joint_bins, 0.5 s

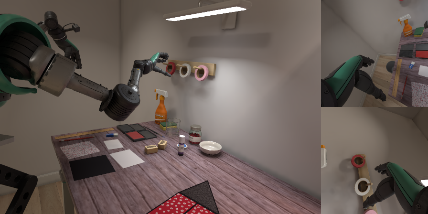R joints 50 45 -27 81 -26 -34 23, 725 -463 375, 63 -73 -27, 69 37 63, 96, tips 15 -12 123, 21 106 124, 4 106 125, -13 106 122, -27 101 104. L joints 78 3 -48 97 30 -116 56, 501 -47 362, 0 0 -100, -100 0 0, 96, tips 15 12 123, 21 -106 124, 4 -106 125, -13 -107 122, -28 -104 102. Torso joints 264. Camera -421 -676 449, 95 19 -25, 21 -98 5

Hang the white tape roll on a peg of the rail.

125 134 124 139 130 120 131 255 128 128 128 128 128 128 128 128 128 128 128 128 128 128 128 127 128 128 128 128 128 128 255 128 128 128 128 128 128 128 128 128 128 128 128 128 128 128 129
